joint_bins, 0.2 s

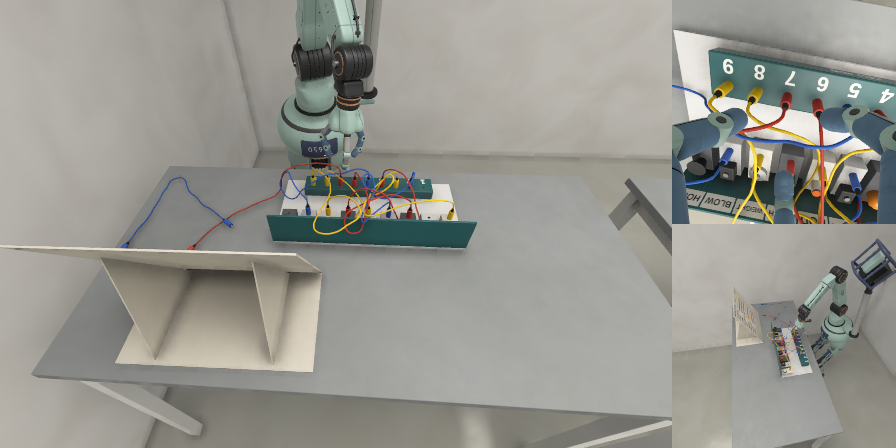R joints -12 6 119 -12 45 -39, 389 51 142, 7 -11 -99, 51 86 -6, 68, tips 0 -41 144, 36 21 144, -37 21 144. Torso joints 255. Base. Camera 1130 -36 688, -67 6 -74, 11 99 -2

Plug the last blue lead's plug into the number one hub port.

132 123 127 134 131 125 88 128 135 122 120 123 119 136 123 119 128 128 128 128
